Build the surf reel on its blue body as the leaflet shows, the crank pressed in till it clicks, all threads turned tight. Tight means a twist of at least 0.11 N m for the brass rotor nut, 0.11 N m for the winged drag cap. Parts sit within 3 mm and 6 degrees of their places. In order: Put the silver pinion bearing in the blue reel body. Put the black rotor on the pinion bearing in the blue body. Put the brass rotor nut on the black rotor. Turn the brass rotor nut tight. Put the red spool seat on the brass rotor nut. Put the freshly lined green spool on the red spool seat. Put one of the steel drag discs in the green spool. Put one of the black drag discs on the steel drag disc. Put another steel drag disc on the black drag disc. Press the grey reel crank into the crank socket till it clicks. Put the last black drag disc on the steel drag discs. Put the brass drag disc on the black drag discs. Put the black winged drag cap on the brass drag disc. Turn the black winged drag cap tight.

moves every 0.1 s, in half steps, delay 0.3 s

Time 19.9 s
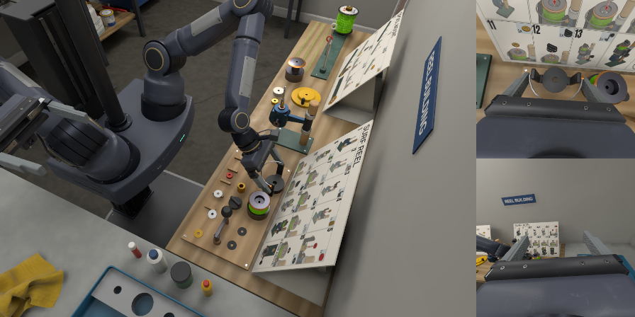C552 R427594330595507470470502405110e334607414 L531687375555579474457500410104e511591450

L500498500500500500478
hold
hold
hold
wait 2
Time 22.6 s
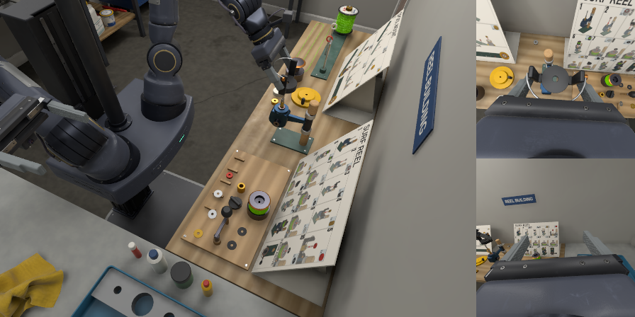C552 R427593330595507470470502405110e334607414 L538631427555579474457500410090e450558489

L500566500
L500562500
L498552499
L498530499
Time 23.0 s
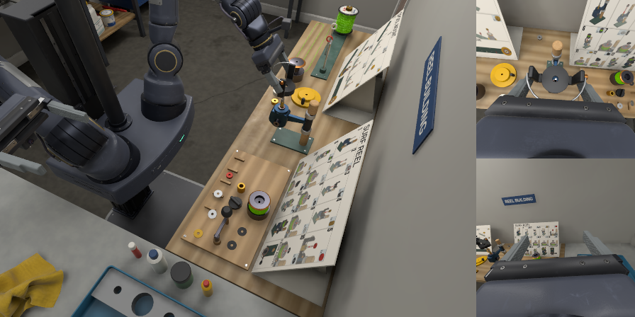C552 R427593330595507470470502405110e334607414 L538641432555579474457500410090e450558489

hold
hold
hold
hold
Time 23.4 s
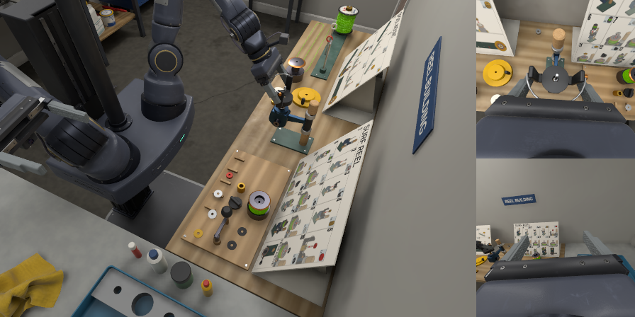C552 R427593330595507470470502405110e334607414 L538650432555579474457500410090e458560490

hold
L501498498
hold
L499500497
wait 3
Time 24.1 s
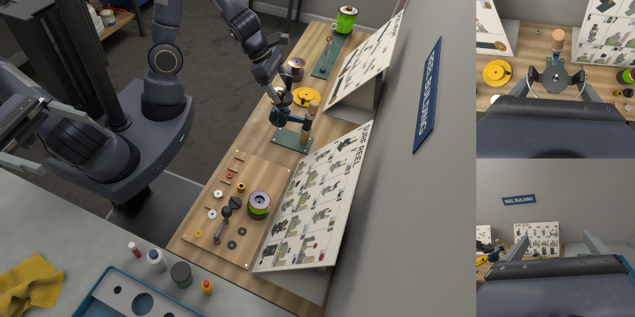C552 R427593330595507470470502405110e334607414 L538650432555579474457500410090e458560490

L502500501
L502504501
L502508501
L500510500
L500510500
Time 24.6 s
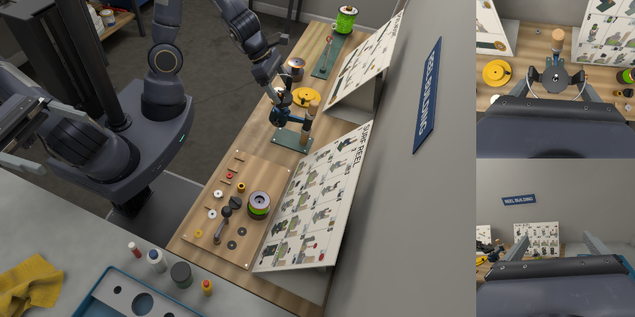C552 R427593330595507470470502405110e334607414 L538650432555579474457500410090e459560490

L498510499
L498510499
L499512502
L499512502
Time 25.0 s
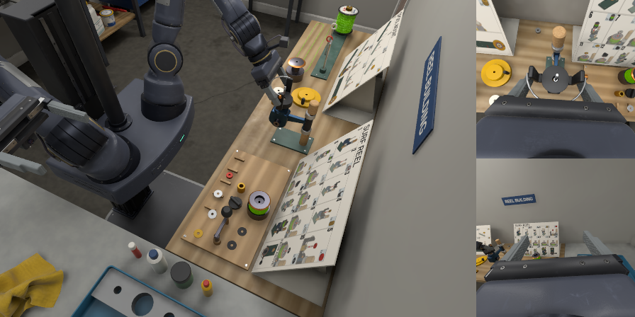C552 R427593330595507470470502405110e334607414 L539652432555579474457500410090e460560491

L500512500
L500510500
L500510500
L500510500
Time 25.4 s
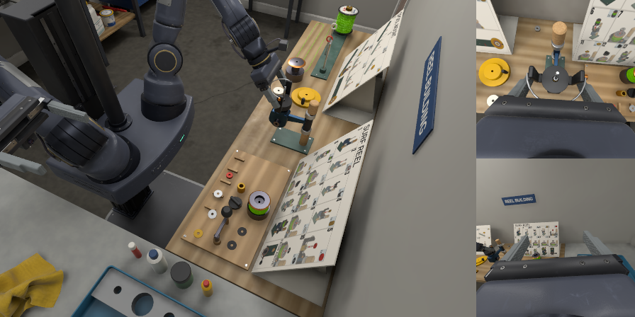C552 R427593330595507470470502405110e334607414 L538655432555579474457500410090e462561491

L500512500
L500512500
L500512500
L500508500
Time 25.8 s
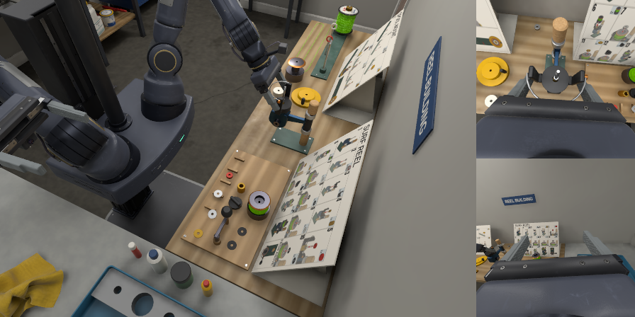C552 R427593330595507470470502405110e334607414 L538657432555579474457500410090e464561491

hold
hold
hold
L500500500500500500519
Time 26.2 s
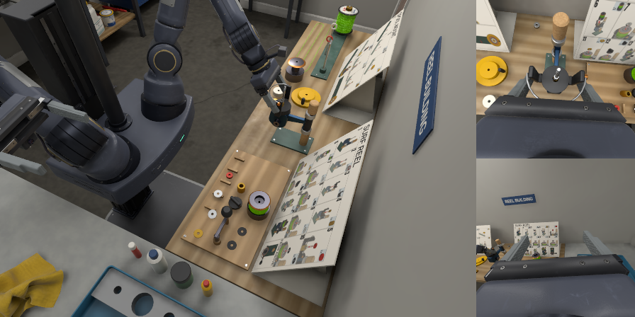C552 R427593330595507470470502405110e334607414 L538660432555579474457500410090e467562491

hold
hold
hold
hold
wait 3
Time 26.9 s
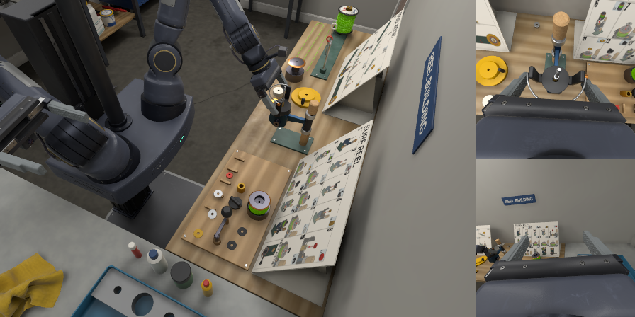C552 R427593330595507470470502405110e334607414 L538660432555580474457500410109e467562491

L483476506
L466452515
L454436520
L453436517
L450440503500502500460e400496498
L443452470500506500460
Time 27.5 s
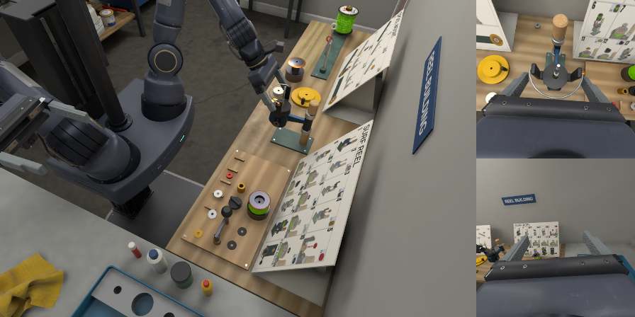C552 R427593330595507470470502405110e334607414 L535655434555579474457500410109e458560490

L442474437499510502460
L450506414501510503500
L463536407502512501460
L478556414499512502460
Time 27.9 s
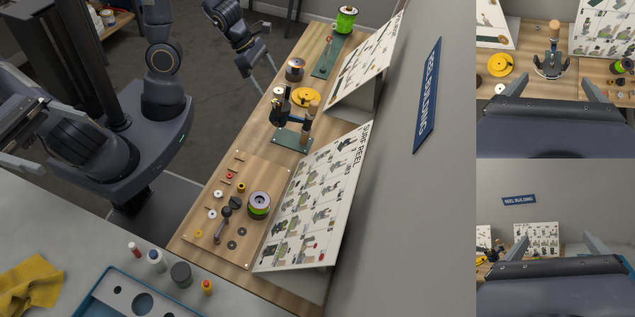C552 R427593330595507470470502405110e334607414 L524643433555579473455500411109e438558489

L488562424497510501469
L492568426497510501500e668540484
L489576418498512499500
L490580413500512500500
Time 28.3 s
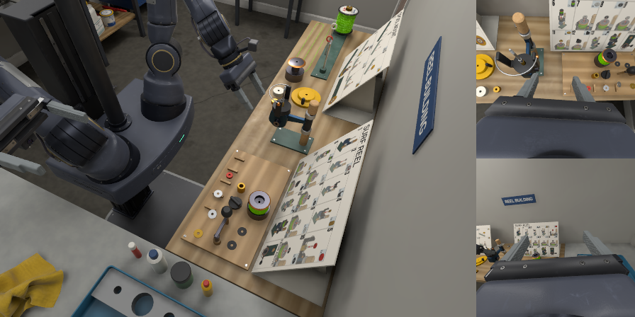C552 R427593330595507470470502405110e334607414 L516648416552580469448501414069e452558490

L490580413500512500500
L489580418500512500500
L487582421500512500500
L490574441500510500500
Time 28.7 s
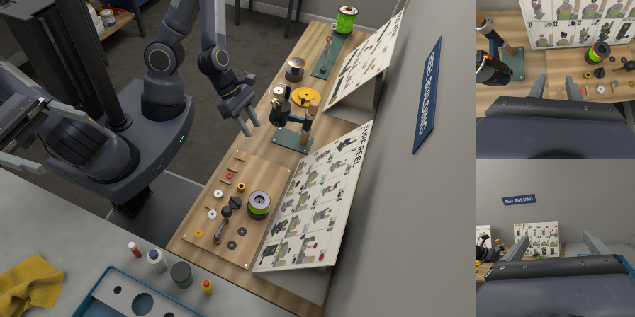C552 R427593330595507470470502405110e334607414 L514664399549580465442500419040e487569481

L494562467
L497538489498504499500
L499516497
hold
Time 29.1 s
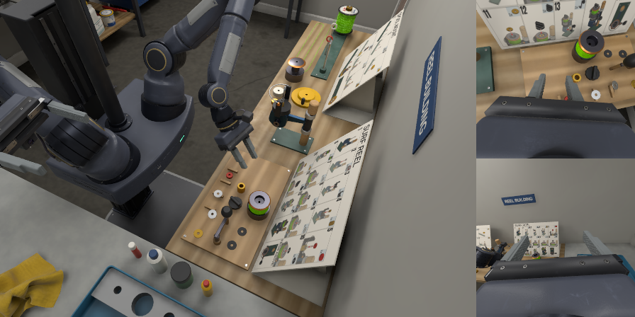C552 R427594330595507470470502405110e334607414 L512679384546580462436500423040e507584462

hold
L495498488500494500500
L488498472500488500500e506514462
L481498457500482500500
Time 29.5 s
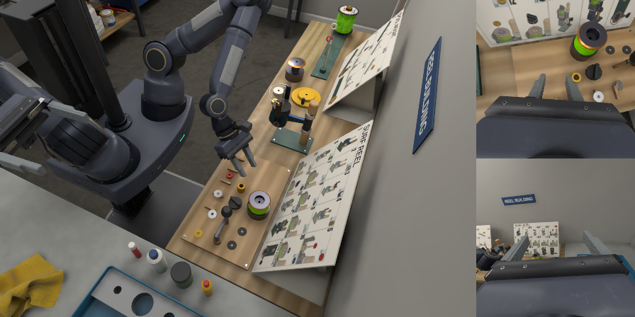C552 R427594330595507470470502405110e334607414 L511686381545580460434500425040e511589459

L480500454502480501500
L483498458500482500500
L487498470500486500500
L492500486
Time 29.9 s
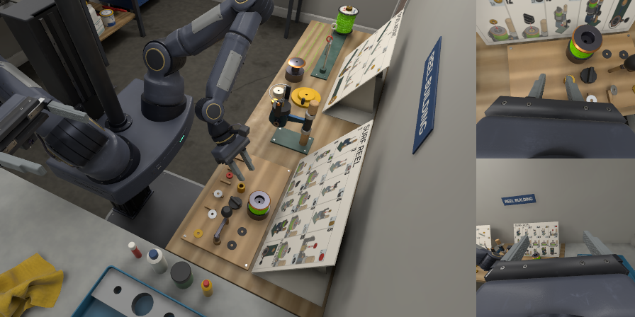C552 R427594330595507470470502405110e334607414 L509686377548580464440500420040e511591452

L498500496
hold
hold
hold
